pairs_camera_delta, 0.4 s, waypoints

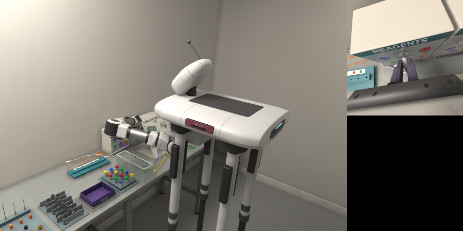R -381 162 1873, -55 56 62, 61 -24 75, 12. Base. Camera 966, 6 -93 -35

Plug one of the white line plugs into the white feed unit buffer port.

position x=-8 y=-2 z=+5 grip=-12 | base forward=+0 left=+0 turn_left=+0.0
